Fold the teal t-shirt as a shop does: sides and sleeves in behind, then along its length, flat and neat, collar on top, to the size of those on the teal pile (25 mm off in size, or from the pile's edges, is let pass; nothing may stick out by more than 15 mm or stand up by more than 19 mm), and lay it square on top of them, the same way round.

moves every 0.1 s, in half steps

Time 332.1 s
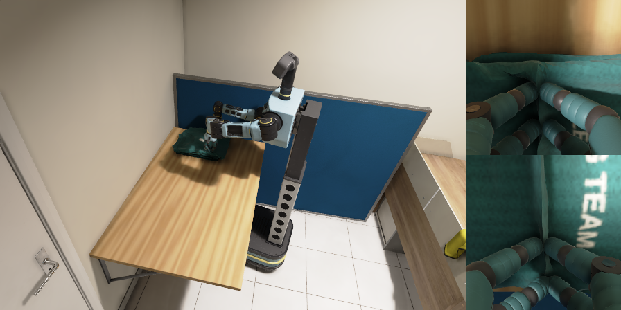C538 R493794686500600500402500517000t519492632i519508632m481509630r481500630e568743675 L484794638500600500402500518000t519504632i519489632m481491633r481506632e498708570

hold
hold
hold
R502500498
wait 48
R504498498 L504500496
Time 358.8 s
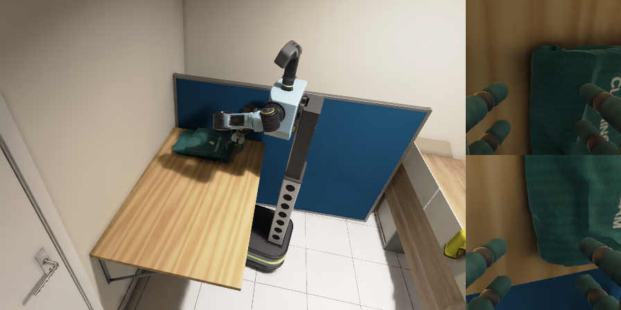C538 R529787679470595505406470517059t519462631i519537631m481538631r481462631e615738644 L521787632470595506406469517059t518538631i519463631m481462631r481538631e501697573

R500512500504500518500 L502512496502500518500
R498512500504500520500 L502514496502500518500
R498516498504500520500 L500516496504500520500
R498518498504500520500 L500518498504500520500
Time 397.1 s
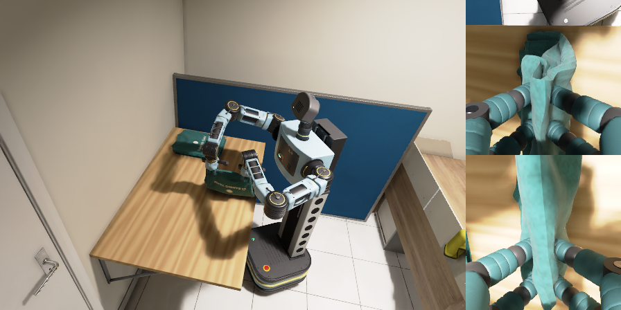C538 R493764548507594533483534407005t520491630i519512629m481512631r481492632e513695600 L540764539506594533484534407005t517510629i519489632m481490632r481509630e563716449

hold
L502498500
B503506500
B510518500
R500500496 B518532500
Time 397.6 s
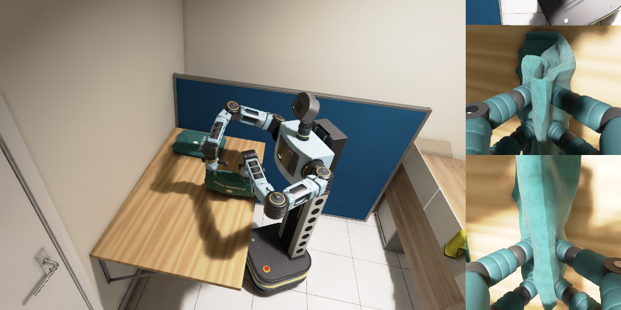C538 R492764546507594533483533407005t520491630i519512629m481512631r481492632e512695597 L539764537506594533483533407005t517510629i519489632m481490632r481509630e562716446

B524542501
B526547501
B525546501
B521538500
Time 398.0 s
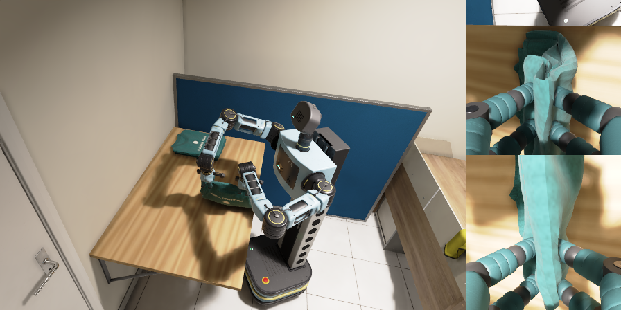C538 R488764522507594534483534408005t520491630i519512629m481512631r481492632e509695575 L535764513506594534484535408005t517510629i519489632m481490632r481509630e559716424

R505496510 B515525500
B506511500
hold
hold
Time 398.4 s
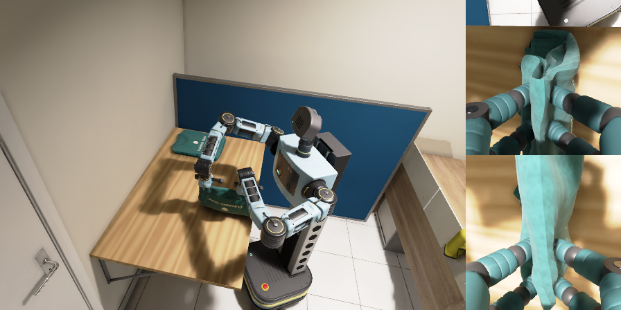C538 R487764515507594534483534408005t520491630i519512629m481512631r481492632e507695568 L534764506506594534484534407005t517510629i519489632m481490632r481509630e557716417

hold
hold
hold
hold
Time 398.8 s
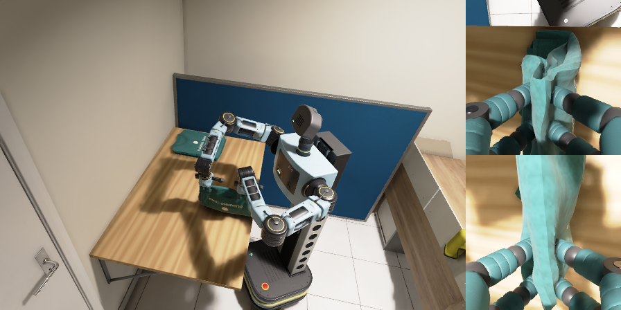C538 R487764515507594533483534407005t520491630i519512629m481512631r481492632e508695568 L534764507506594534484534407005t517510629i519489632m481490632r481509630e558716417

hold
hold
hold
hold
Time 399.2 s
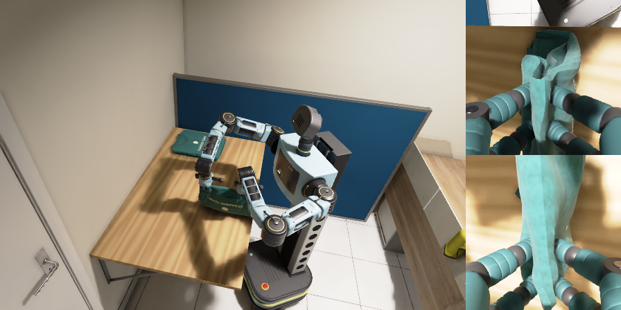C538 R487764516506594533483534407005t520491630i519512629m481512631r481492632e508695568 L535764507506594533484534407005t517510629i519489632m481490632r481509630e558716417

hold
hold
R503504492 L501504494500500500500
R501508486 L499510486
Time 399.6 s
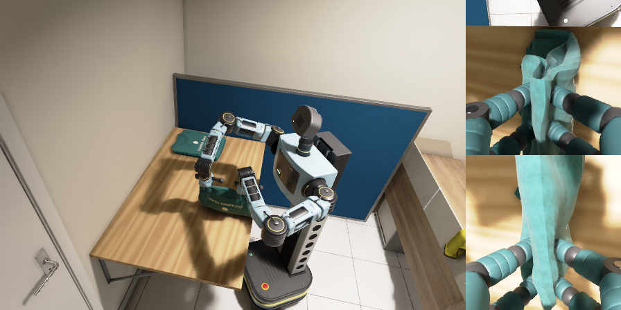C538 R487764515507594533483534407005t520491630i519512629m481512631r481492632e507695568 L534764506506594533484534407005t517510629i519489632m481490632r481509630e558716417

R498514476500500502500 L498514478
R496518472 L496518472498500500500
R495522467498498502500 L495520467
R495524465 L495524465498500502500
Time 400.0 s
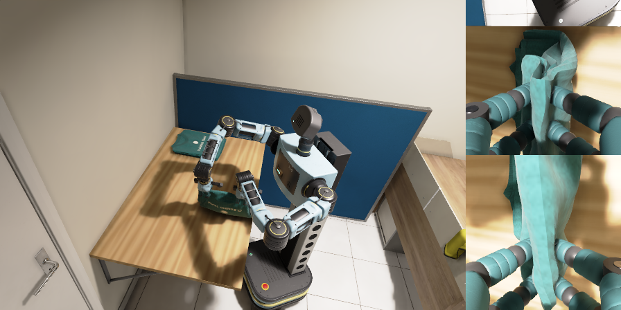C538 R486768510506594533483533407005t520491630i519512629m481512631r481492632e507697563 L533768501506594533483533407005t517510629i519489632m481490632r481509630e560718414

R495526463496498502500 L495528463498500502500
R495528461496500502500 L495530459496498502500
R493532459496500502500 L494532457
R493534459496500502500 L493532459496498500500
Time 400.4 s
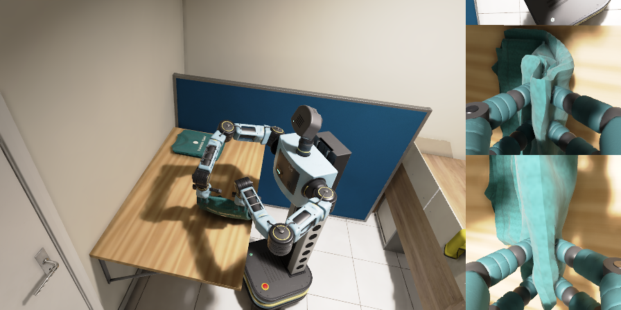C538 R485773503506595531483532407005t520491630i519512629m481512631r481492632e507701557 L532773494505595531483531407005t517510629i519489632m481490632r481509630e563719410

R491536459494498501500 L491536459496500500500
R491536459 L491538459494500501500
R491538459494498501500 L491538459494500501500
R491538459494500501500 L491538459492500501500
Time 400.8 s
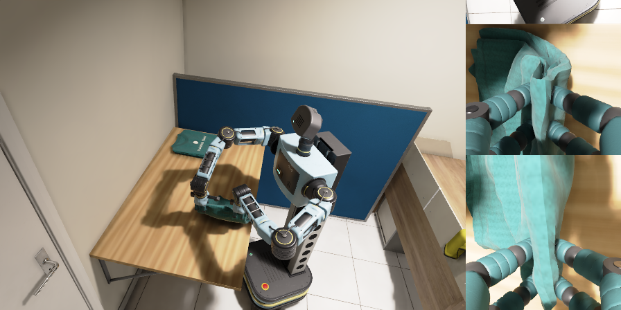C538 R483780496505596528483529406005t520491630i519512629m481512631r481492632e508706550 L530780487505596528483529406005t517510629i519489631m481490632r481509631e567721407

R491540461492500501500 L491540459492498501500
R491540463490500501500 L491540461492498501500
R493540465490500503500e511524467 L491540463492498501500
R493538467492498503500 L493540467492500501500
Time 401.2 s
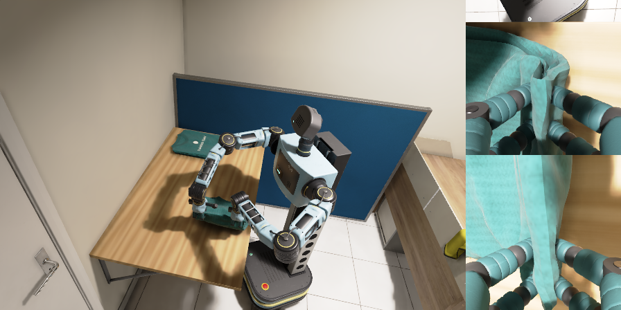C538 R481787489505597524482524405005t520491630i519512630m481512631r481493632e509711544 L528787480505597524483524405005t517510629i519489631m481490632r481509631e569723405

R495538469492498503500 L493540469492500501500
R494538471 L496538472492500501500
R496538474494500501500 L496536474494498501500
R496536476494500501500 L496536476494498501500
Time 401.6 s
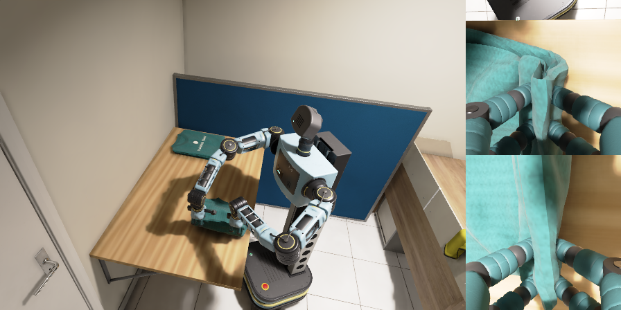C538 R480794484504598520482521404005t520492630i519512630m481512631r481493632e512716538 L527793475504598520482520404005t517510629i519489631m481490632r481509631e570725405

R498532478 L498534478
R500530482494498501500 L498532480496500502500
R499526486t499527482 L499526484496500502500
R499522490496500502500 L499522488
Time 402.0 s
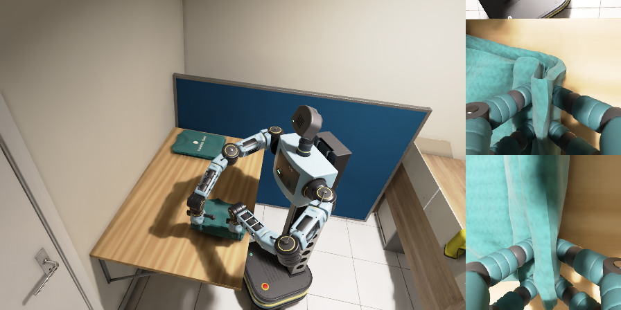C538 R479799480503598518483518403005t520492630i519512630m481512631r481493632e514721534 L527799472503598518482518403005t517510629i519489631m481490632r481509631e571727404

R501514492 L501514494
R502506498498500502500
R502500500
hold
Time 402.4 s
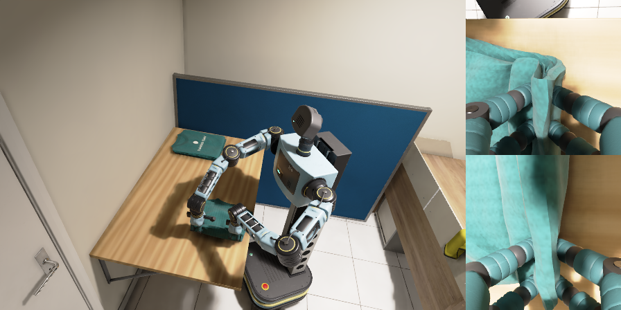C538 R479800479503599517482517403005t520492630i519512630m481512631r481493632e515722533 L527800471503598517482518403005t517510629i519489631m481490632r481509631e572727404

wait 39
Rt499525484i500463473m500460470r500540467 Lt502475485i500540469m500541468r500461470
Rt499514492i500475487m500473484r500525483 Lt502486492i500527483m500527482r500475484
Rt499496499i500497498m500497496r500500496 Lt501503500i500502496m500502496r500499497
Rt499487501i500509501m500509500r500486499 Lt501511501i500489499m500489499r500512500
Rt499487501i500511501m500511500r500485499 Lt501511502i500488500m500488500r500514501
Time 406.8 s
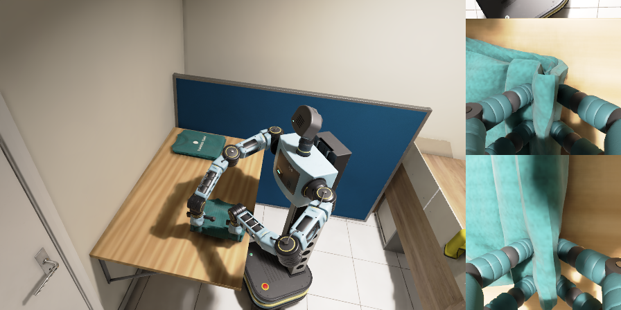C538 R479800479503599517482517403017t519483630i519516630m481516630r481485630e515722533 L527800471503598517482518403017t518518630i519484630m481484630r481515630e572727404

Rt499488502i500512502m500511501r500486501 Lt501510501i500488501m500488500r500513501
Rt500495501i500506501m500505501r500493501 Lt500504501i500494501m500494501r500506501
Rt500500501i500501500m500501500r500499500 Lt500500501i500499500m500499500r500501500
Rt500503499i500496499m500496499r500503499 Lt500497499i500504499m500504499r500496499
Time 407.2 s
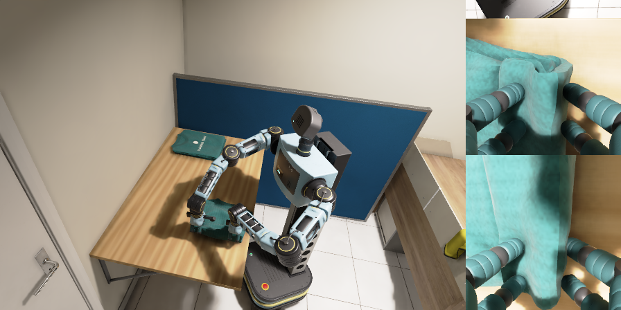C538 R479800479503599517482517403031t518476632i519523631m481523631r481476631e515722533 L527800471503598517482517403030t519523632i519477631m481477631r481524631e572727404

Rt500508498i500489497m500489497r500511497 Lt500492498i500512497m500512497r500487497
Rt500511496i500484495m500484495r500516495 Lt500489496i500517494m500518494r500482494
Rt500507498i500489497m500489497r500511497 Lt500493498i500511497m500511497r500488497
Ri500495499m500496499r500504499 Li500504499m500504499r500496499
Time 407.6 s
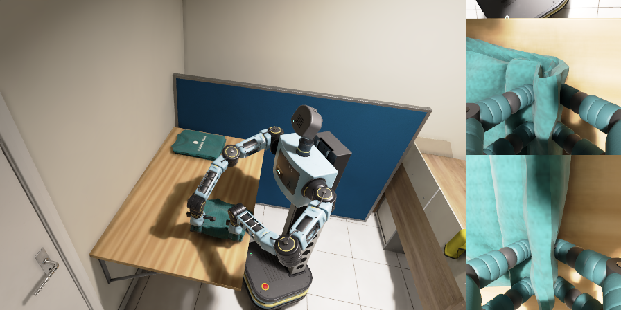C538 R479800479503599517482517403011t518485629i519512628m481513628r481487628e515722533 L527800471503598517482517403012t519515629i519487628m481487629r481513628e572727404

R502496502t500500501i500500501m500500501r500500501 L500496500t500500501i500500501m500501501r500499501
R502492502t500499501i500502501m500501501r500499501 L500492500i500499501m500500501r500501501
R502488500i500502501m500501501r500499501 L500488498t500501501i500499501m500499501r500501501
R502486500m500501501r500499501 L502488500
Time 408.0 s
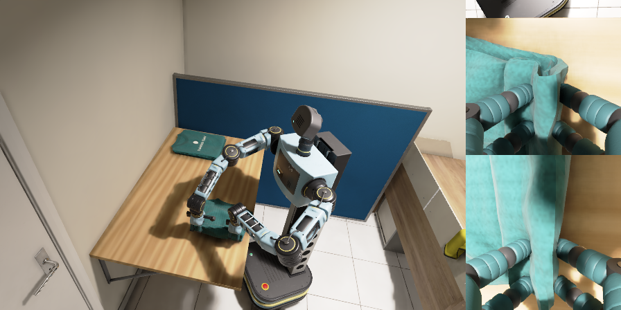C538 R479799479503599517482517403015t518483630i519515630m481515630r481485630e515722533 L526799471503598517482517403015t519517630i519485630m481485630r481515630e572727404

R502486500i500501501r500499501 L502488500i500500501r500501501
Rt500500501 L502490500m500499500
R502494502m500501500r500499500 Li500500501
hold
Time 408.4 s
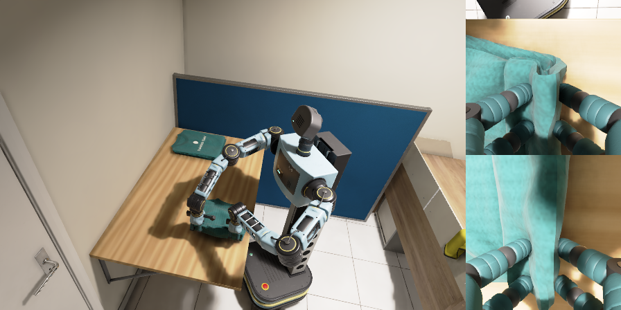C538 R479798479503599517482517403017t518483631i519516631m481517631r481483630e515721533 L526798470503598517482518403017t519517630i519484631m481484630r481516631e572726403

hold
Rm500499500r500501500
hold
Rm500499500
Li500500499
hold
R504498504 L502498504t500500501r500501500
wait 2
R502498504 Lm500500501r500499500
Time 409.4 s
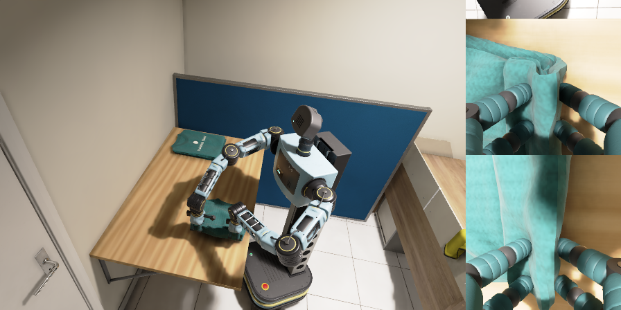C538 R479798479503599517482517403017t518483631i519516631m481516631r481483631e515721534 L526798471503598517482517403018t519517631i519483630m481484630r481517631e572726404

hold
Li500501500
Lm500501500
Lt500499500
hold
hold
Li500501500
hold
hold
Lm500501500r500499500
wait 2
Ri500501500m500501500r500499500
Rt500496500i500504501m500504501r500496501 Lt500504500i500496501m500496500r500504500
Rt500492500i500509501m500509501r500492501 Lt500508500i500491501m500490500r500509500
Rt500491500i500510500m500510500r500491500 Lt500510500i500490500m500489500r500511500
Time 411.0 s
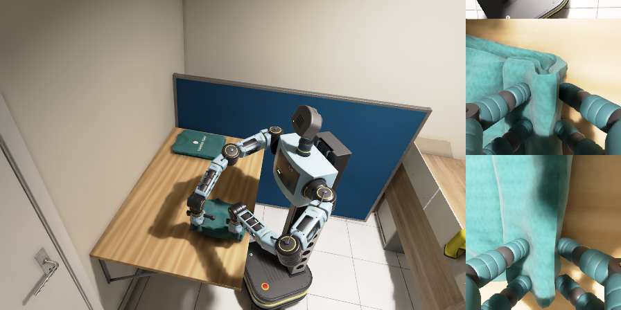C538 R479798479503599517482517403025t518479631i519520631m481520631r481480631e515721534 L526798471503598517482517403024t519520632i519481631m481481631r481519631e572726404

Rr500493500
hold
Lm500498500
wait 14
Rt500505500i500495500m500495500r500505500 L500498500t500494500i500505500m500505500r500494500
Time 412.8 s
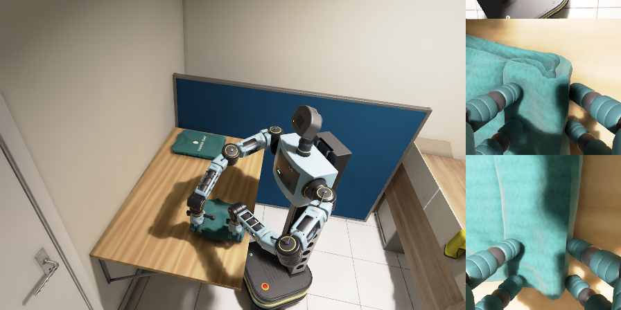C538 R479798479503599517482517403038t518473631i519527631m481527631r481473631e515721534 L526798471503598517482517403038t519527632i519473631m481473631r481527631e572726404

R502500502
R502500500t500505500m500495500r500505500 L500498498t500494500i500505500m500505500
Rt500505500i500495500m500495500r500505500 Lt500494500i500505500m500505500r500494500
R502500500t500505500i500495500m500495500r500505500 Lt500494500i500505500m500505500r500494500
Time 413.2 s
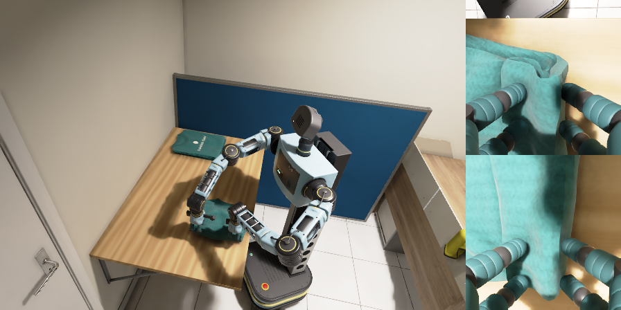C538 R479798479503599517482517403027t518479631i519522631m481522631r481479631e515721533 L526798470503598517482517403025t519520632i519479631m481479631r481521631e572726403

R502500500t500505500i500495500m500495500r500505500 L502498498t500494500i500505500m500505500r500494500
R502500500t500505500i500495500m500495500r500505500 Lt500494500i500505500m500505500r500494500
R502500500t500505500i500495500m500495500r500505500 L500498498t500494500i500505500m500505500r500494500
R502500500t500505500i500495500m500495500r500505500 Lt500493500i500505500m500505500r500494500
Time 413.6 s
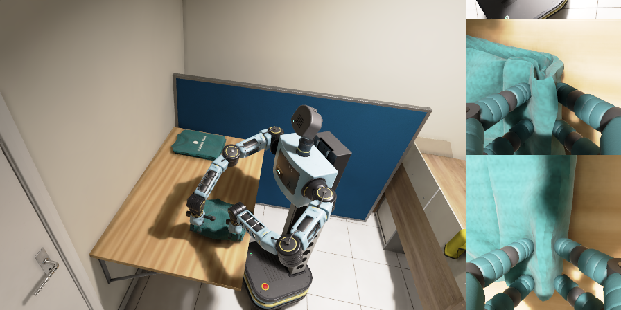C538 R479798479503599517482517403015t518486631i519516631m481516631r481485631e515721532 L526797470503598517482518403014t519513632i519483631m481484631r481514631e572726403

R502500500t500506500i500495500m500495500r500505500 L500498498t500493500i500505500m500505500r500494500
Rt500506500i500495500m500495500r500505500 Lt500493499i500506500m500505500r500494500
Rt500506500i500495500m500495500r500505500 Lt500492499i500508499m500506500r500494500
Rt500506500i500495500m500495500r500506500 L502500502t500496498i500504498m500507499r500493499
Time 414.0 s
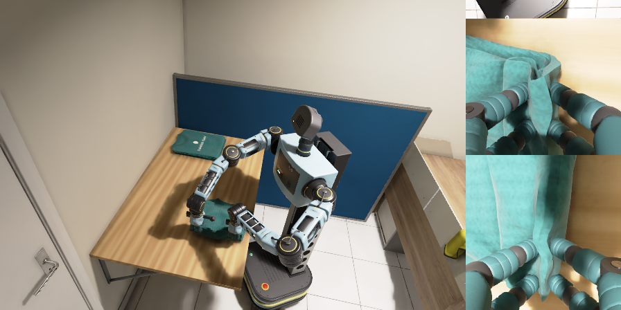C538 R479798478503599517482517403006t518491632i519513632m481512632r481489632e516722532 L526797469503598517482518403009t519509633i519483633m481488632r481510632e573726403

Rt500507499i500494499m500494499r500506499 Lm500508499r500492499
Rt500508499i500492499m500493499r500507499 Lt500497498i500504498m500509498r500493498
Rt500503499i500496499m500492499r500508499 Lt500485493i500522491m500520490r500480489
Rt500504499i500495498m500496499r500504499 Lt500475486i500538479m500535477r500465476
Rt500515492i500476489m500478489r500521489 Lt500468478i500547466m500544463r500456462
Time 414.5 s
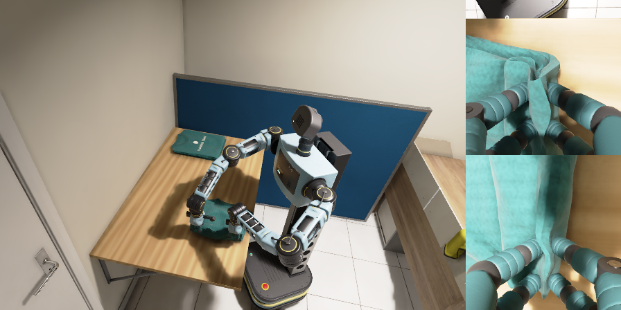C538 R479798478503599517482517403002t518496632i519513633m481511633r481491633e516722532 L526798469503598517482518403006t519507632i519485632m481490633r481508632e572726403

Rt500526484i500461475m500463475r500536475
Rt500532476i500453462m500455462r500544462
Rt500531477 Li500545466
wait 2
Ri500455463m500456463r500543463
Rt500522484i500462473m500463473r500535473
Rt500500496i500487491m500488491r500510492
Rt500479499i500512498m500513498r500484498
Rt500475500i500519499m500519499r500478499
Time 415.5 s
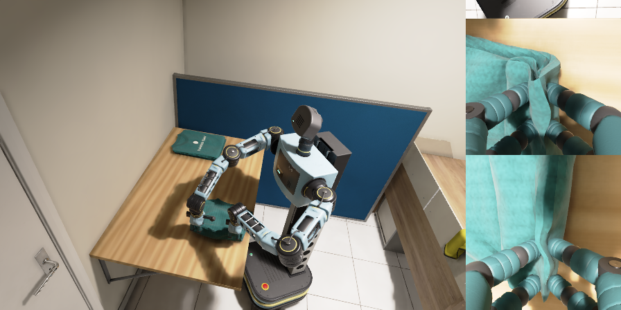C538 R479798478503599517482517403005t518490630i519511630m481512631r481490630e516722532 L526798469503598517482518403005t519507631i519485632m481490632r481508632e572726403

Rt500476500i500522500m500521500r500476500
Rt500490500i500512500m500512500r500487500
Rt500498500i500504500m500504500r500496500
Rt500502500r500501500
Rm500499500
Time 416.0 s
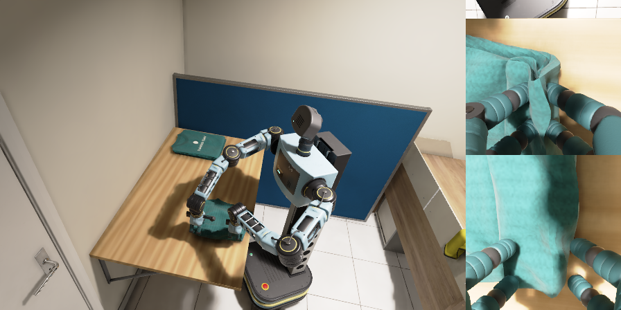C538 R479798478503599517482517403044t518470631i519530631m481530631r481470631e516722532 L526798469503598517482518403005t519507631i519485632m481490632r481508632e572726403

hold
Ri500499500
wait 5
R502500502
R502502502
R502506502
R502506502
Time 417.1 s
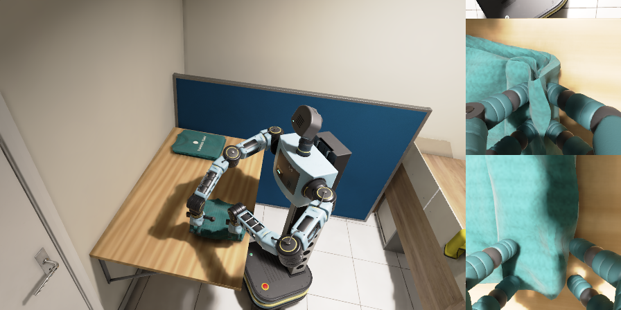C538 R479799478503599517482517403043t518471630i519529631m481529631r481471631e516722532 L526798469503598517482518403005t519507631i519485632m481490632r481508632e572726403

R502508502
R502508502
Rt500503500i500495499m500494499r500505499
Rt500507499i500490498m500489498r500511498
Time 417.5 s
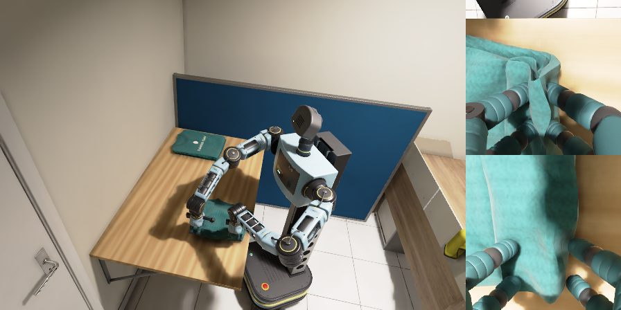C538 R479801478503599517482517403039t518472630i519527630m481527631r481473630e517723531 L526798469503598517482518403005t519507631i519485632m481490632r481508632e572726403

R504500502t500507499i500488498m500488498r500512498
Ri500493499m500493499r500507499
Rt500503500i500497500r500503500
Ri500500501m500500501r500500501
Rt500501501
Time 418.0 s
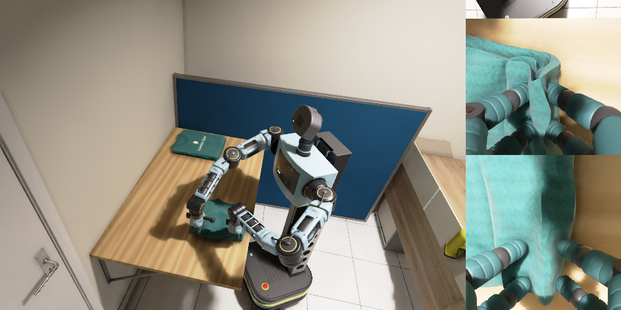C538 R479801478503599517482517403024t518479630i519519630m481519630r481481630e517723531 L526798469503598517482518403005t519507631i519485632m481490632r481508632e572726403

hold
Rr500499501
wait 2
Rm500501500
Rt500503500i500497500m500497500r500504499
R502502504t500512496i500483494m500482494r500518493
R502504504t500523490i500468484m500468483r500533483
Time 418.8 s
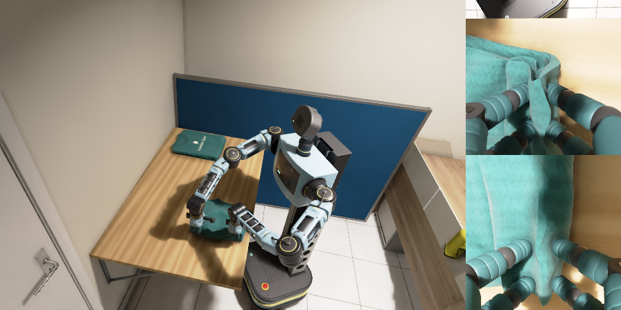C538 R479801478503599517482517403009t518486629i519511628m481511628r481488628e517723531 L526798469503598517482518403005t519507631i519485632m481490632r481508632e572726403

R502506502t500528485i500462474m500462474r500538474
R502506502i500468477m500466475r500534476
hold
hold
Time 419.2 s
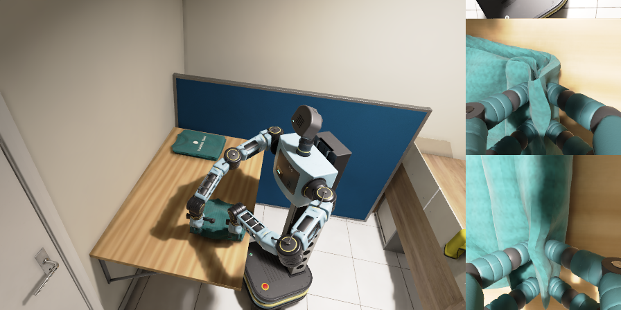C538 R479802478503599517482517403002t518489627i519507627m481510628r481491627e517724530 L526798469503598517482518403005t519507631i519485632m481490632r481508632e572726403

Rr500533476
hold
hold
hold
Rm500466475
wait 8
R503488506 L502490504
R503474510 L501482508
R505462512 L503472512
R505456516 L503466514
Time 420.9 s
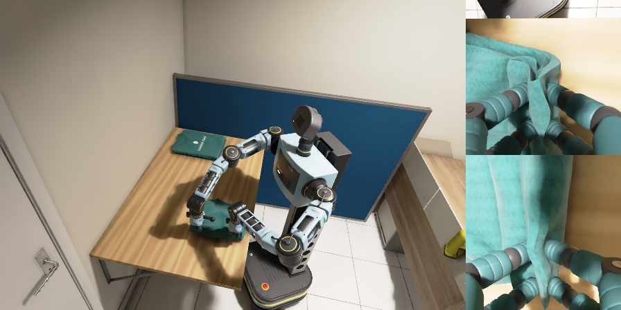C538 R479799479503599517482517403002t518489627i519507627m481510628r481491627e515722533 L526795470503598517482518403005t519507631i519485632m481490632r481508632e572725403

R505450516e482462525 L503458516
R504446518 L504454518
R504442522 L504450520
R506440525 L504450524
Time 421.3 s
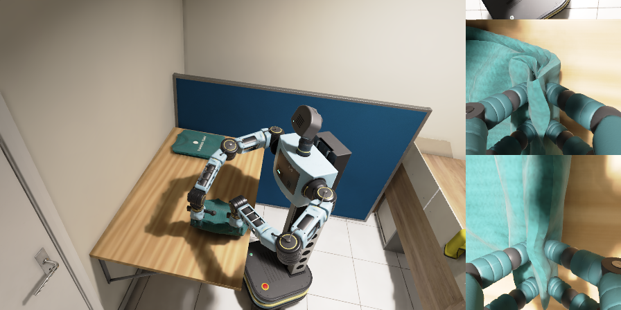C538 R479790481502599517482517403002t518489627i519507627m481510628r481491627e512715538 L527788473503598517482517403005t519507631i519485632m481490632r481508632e571723404

R506438529 L504448526e483476511
R505436531 L505446531e481472512
R505434533 L505444533
R507434537e491456537 L507442535
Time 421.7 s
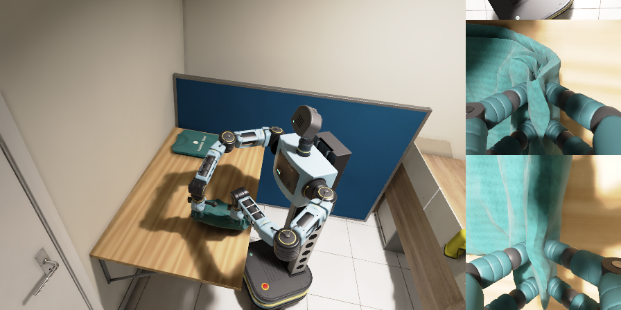C538 R480779486502599516482517403002t518489627i519507627m481510628r481491627e509708546 L527779478503598517482517403005t519507631i519485632m481490632r481508632e568718405

R509434539502500498500 L509440539
R508436545 L508438543
R510438547 L510440547502500500500
R508438549502500498500 L508438549
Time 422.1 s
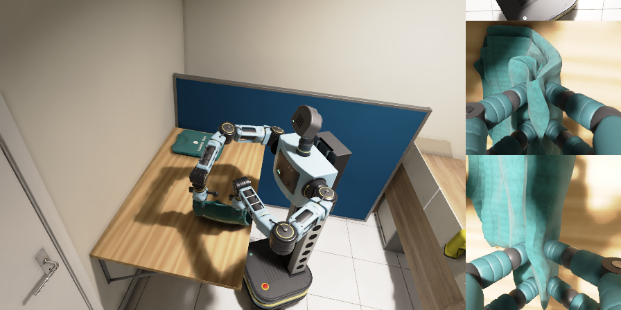C538 R481769493503599517483517403002t518489627i519507627m481510628r481491627e508700554 L528768484503598517482517403005t519507631i519485632m481490632r481508632e564714409

R508438551504500498500 L510440551504500498500
R510440551 L510440551
R510442553504502498500 L510444551
R512446553504502498500 L510446553502500500500
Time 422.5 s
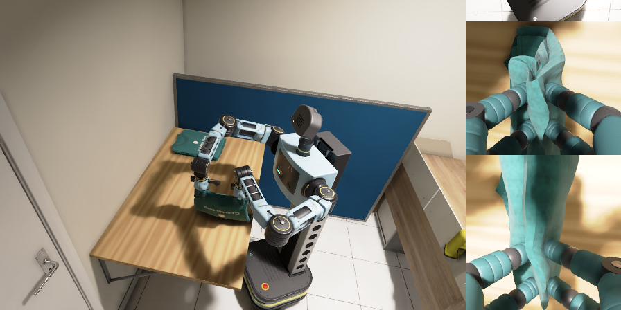C538 R482758502503598518483519403002t518489627i519507627m481510628r481491627e508695563 L529758493503598519482519403005t519507631i519485632m481490632r481508632e560709414

R512450553504500498500e507472539 L510450553504500500500
R510452553504500498500 L510452551
R510454551504500498500 L512456551504500498500
R510456551504500498500 L510458549504500498500
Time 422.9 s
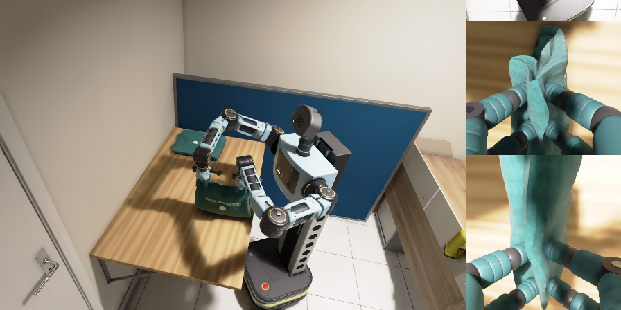C538 R483750511504598520482520404002t518489628i519507627m481510628r481491627e509691571 L531750502503598520482521404005t519507631i519485632m481490632r481508632e556706420

R510462549504500498500 L510462549504500498500
R510464547506500501500 L510464547504500500500
R510468545 L510468545504500500500
R510468543506500499500 L510470543504500500500
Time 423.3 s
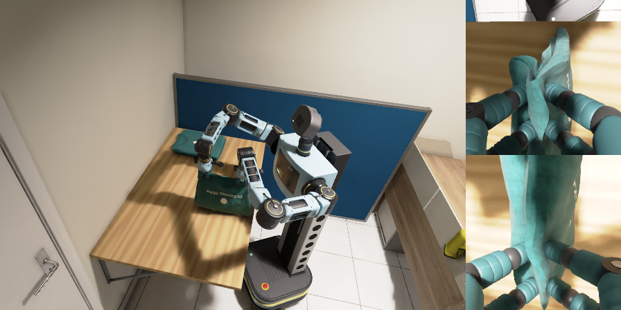C538 R485744519503597522482523404002t518489628i519507627m481509628r481491628e511688578 L532744511504597522482523404005t519507631i519485632m481490633r481508632e553702426

R509472539 L509474539504500498500
R509476535504500498500 L509476535504500498500
R507480531r500534476 L507480531
R508484527 L508484527504500500500
